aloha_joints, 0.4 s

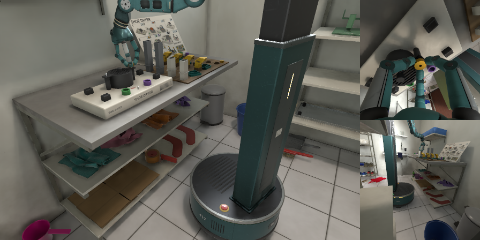R joints -51 29 63 -8 -66 -161, 389 368 930, -18 -11 -98, -82 -54 21, 25, tips 0 -21 152, 18 10 152, -19 11 153. Torso joints 840. Base. Camera -515 821 1199, 67 -54 -50, -64 -77 -2
[-0.882, 0.510, 1.107, -0.147, -1.149, -2.812, 0.17, 0.000, -0.021, 0.152, 0.018, 0.010, 0.152, -0.019, 0.011, 0.153, 0.840, 0.000, 0.000, 0.000]

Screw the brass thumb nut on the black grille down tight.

[-0.907, 0.553, 1.026, -0.447, -1.396, -1.933, 0.04, 0.000, -0.008, 0.146, 0.001, 0.001, 0.142, -0.001, 0.000, 0.142, 0.840, 0.000, 0.000, 0.000]
